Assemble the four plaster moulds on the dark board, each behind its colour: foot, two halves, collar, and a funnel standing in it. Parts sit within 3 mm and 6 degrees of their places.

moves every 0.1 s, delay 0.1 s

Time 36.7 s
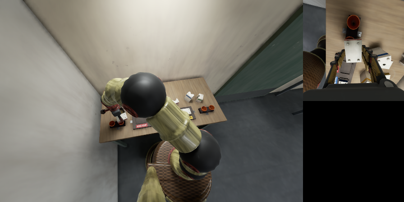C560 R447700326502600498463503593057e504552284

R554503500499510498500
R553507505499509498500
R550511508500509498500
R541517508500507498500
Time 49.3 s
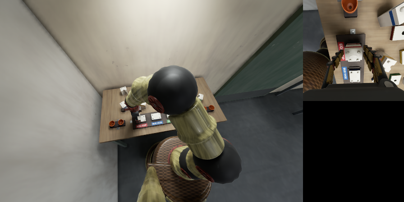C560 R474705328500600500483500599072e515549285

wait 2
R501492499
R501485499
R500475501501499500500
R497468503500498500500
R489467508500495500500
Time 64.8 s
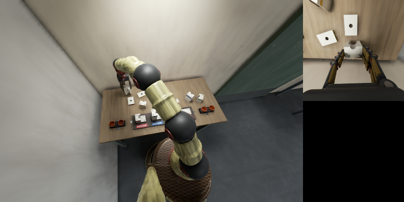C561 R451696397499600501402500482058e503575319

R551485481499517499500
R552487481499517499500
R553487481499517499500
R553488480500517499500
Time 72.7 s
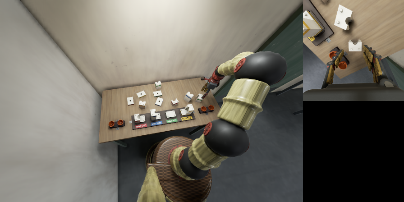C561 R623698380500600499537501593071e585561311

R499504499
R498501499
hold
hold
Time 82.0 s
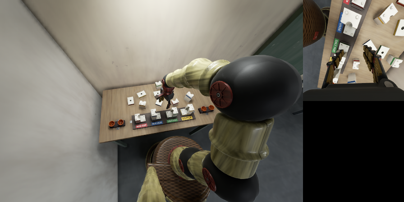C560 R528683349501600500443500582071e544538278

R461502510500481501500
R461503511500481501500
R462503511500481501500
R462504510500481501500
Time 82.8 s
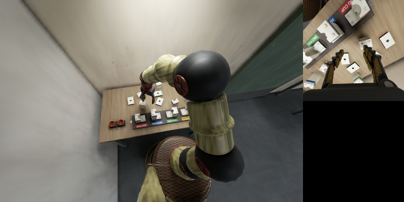C561 R495687358501600500408501540071e529545291

R475519507500487501500
R486518504500492501500
R495513501
R500506499501499501500
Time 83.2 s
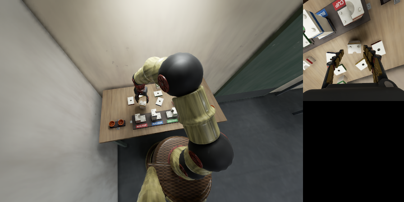C561 R484696362501600499402501520071e521552298

hold
hold
R500504499
R500512499
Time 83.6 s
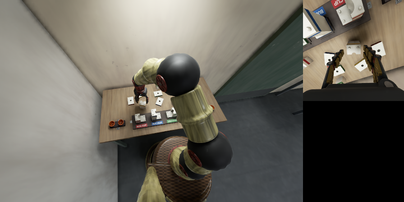C561 R484697362501600500402501520071e521552298

R501521499500501501500
R501524499500501501479
R501519499
R501511499501500500500
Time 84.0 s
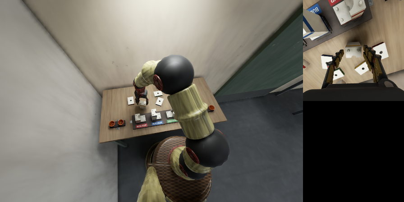C561 R484705362500600500402500521071e519556302

R501503499
hold
R501498499
hold
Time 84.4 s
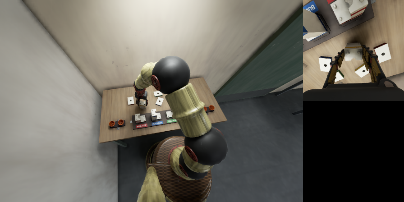C561 R484709362500600500402500521058e518558304

hold
hold
R502492499
R505485498500501500490
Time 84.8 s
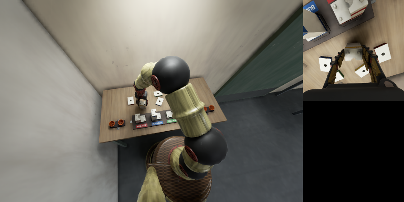C561 R484709362500600500402500521058e518558304

R513473496500505500500
R524466494500509500500
R534463493500512500500
R541465492500514500500
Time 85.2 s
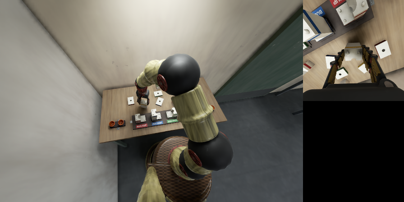C561 R491698360500600501404500529057e526549296

R545468491500516500500
R547471491499518499500
R549474490499518499500
R549476490499518499500
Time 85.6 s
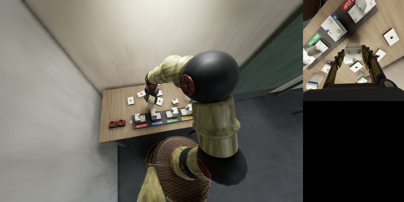C561 R506687357499600501412499548057e535543288

R550476490500518499500
R550477490500518499500
R551478490500519499500
R552481490499519499500
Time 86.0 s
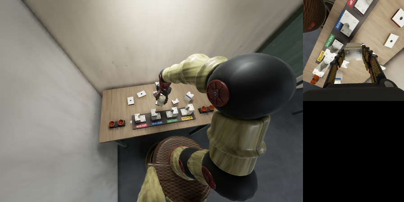C561 R526678353499600501428499569057e544537277

R552484491499519499500
R551487490499519499500
R551492490500519498500
R551498490500518498500
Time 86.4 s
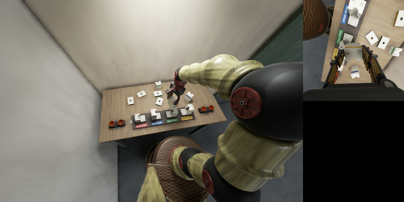C560 R549671349499600500453499588057e551534267

R548507491500517499500
R544516492500516499500
R536528493499513499500
R527537494499509499500
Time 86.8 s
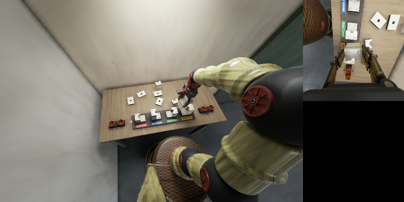C560 R566674346499600501473499596057e554535269

R517539496500506499500
R509535497
R504525498501501499500
R502515498
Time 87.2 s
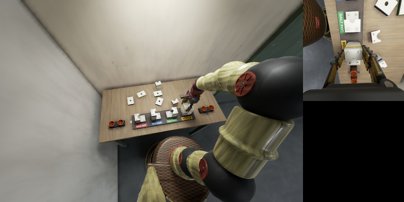C561 R574690344500600500483500598057e558540279

R501506499
R500501499
hold
hold
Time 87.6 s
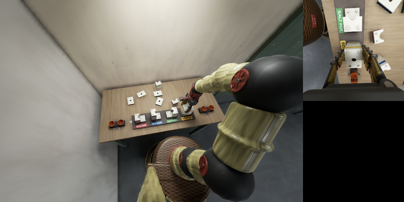C560 R574695344500600500483500599057e559542282

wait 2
R502498499
R503500500
R504501500
R503502500
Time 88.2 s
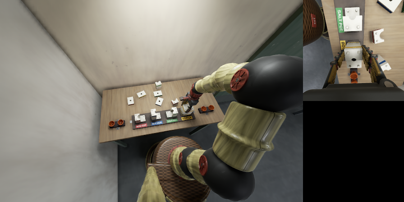C560 R575695344500600500483500598057e560542283

R502502499
R501503498
R501503498
R501503499
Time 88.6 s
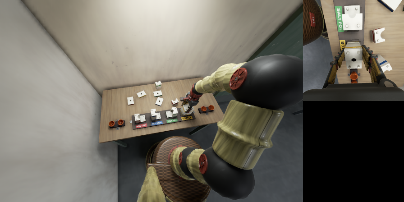C560 R576697344500600500483500598057e560543284

hold
R500500499
R500500499
hold
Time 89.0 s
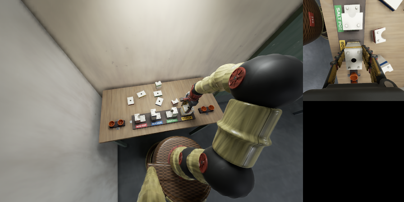C561 R576698344500600500483500599057e560543285

hold
R501499499500501500513
hold
R500499499500500500500
hold
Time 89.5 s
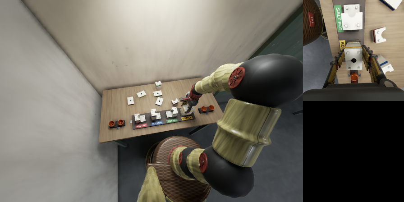C560 R576698344500600500484500599057e561543286

hold
hold
hold
hold
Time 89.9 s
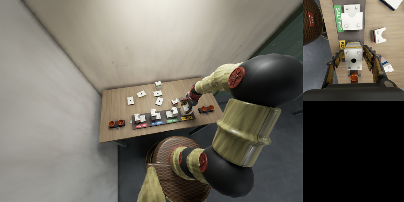C560 R576698344501600500483500599071e560544286

R501491499
R501483499
R501471501500499500500
R503465504500498500500
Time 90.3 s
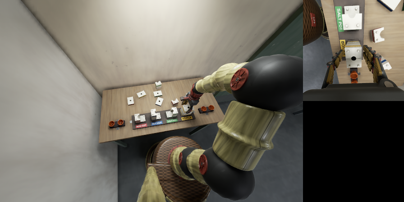C561 R576692344501600500483500598071e559541281

R507466513500494500500
R512474522500489500500
R517484533499485500500
R520491541500482500500
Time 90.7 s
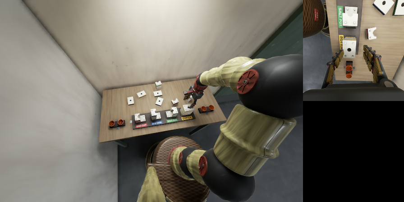C560 R581681354501600500469500595071e560539282

R521498543500481500500
R521502542500481500500
R520507540500481500500
R519511538501482500500
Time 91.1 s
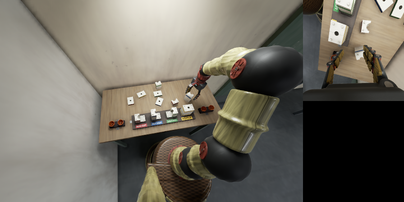C561 R588682369500600499447501584071e564543291

R515518530501486500500
R510522520501490500500
R505520509
R502514502502498499500
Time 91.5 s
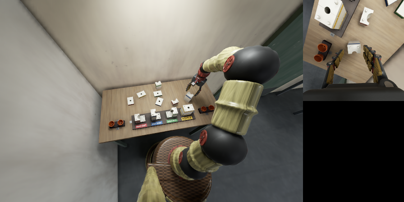C561 R594691381500600499431501573071e569553306

R500506499
R499501499
hold
hold
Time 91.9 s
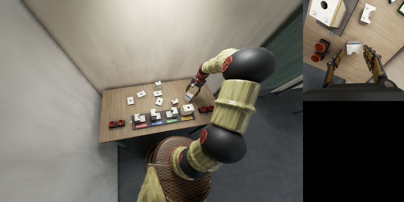C561 R594693381500600500431500572071e570554307

hold
hold
R499498499
hold
R499498499
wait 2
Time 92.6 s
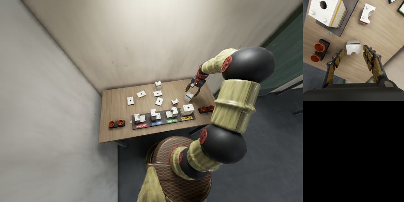C561 R594693382500600500431500572071e570554307

R500504499
R500512499
R500521499499500501500
R499524499499500501479
R499520498
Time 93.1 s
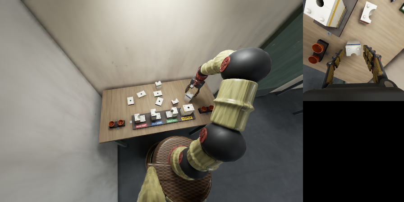C561 R594698382500600500431500572071e571556310

R500512498
R500504498
hold
hold
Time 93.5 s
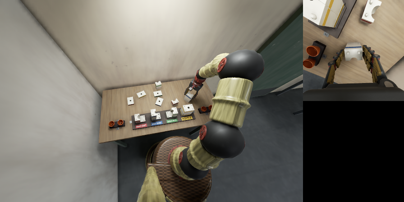C561 R594705381499600499431500572058e572559312

hold
hold
hold
R500491499
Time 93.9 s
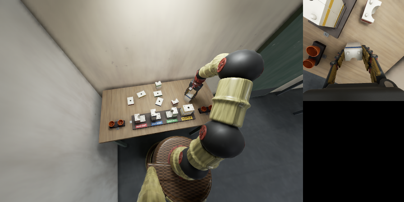C561 R594705381500600499431500572058e572559312

R499483499500499500500
R495469496500495500500
R490459492500491500500
R485457490501486500500
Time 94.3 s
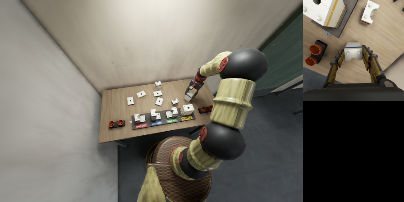C561 R593699380499600499429500570058e570556309

R481463487500483500500
R480471487499481500500
R481476488499481500500
R481481488500481500500
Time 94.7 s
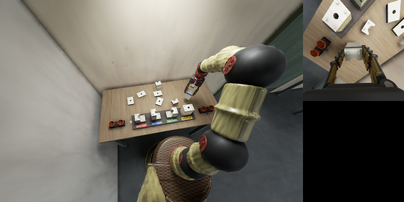C561 R586684377500600500415500552058e565547299

R481484486500481500500
R481485486500480500500
R481486486500480500500
R481488487500481501500
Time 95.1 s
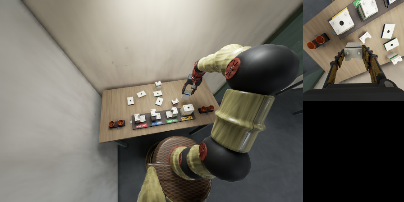C561 R578677371501600500403501526058e560543291

R481490487500481501500
R481491487500481500500
R481491487500481500500
R481491487499481500500
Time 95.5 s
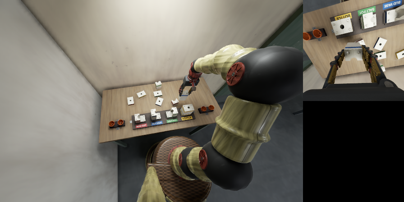C561 R570674366501600500400501498058e556539284

R482492487499481500500
R482493486500481500500
R482493486500481501500
R482493486500481501500
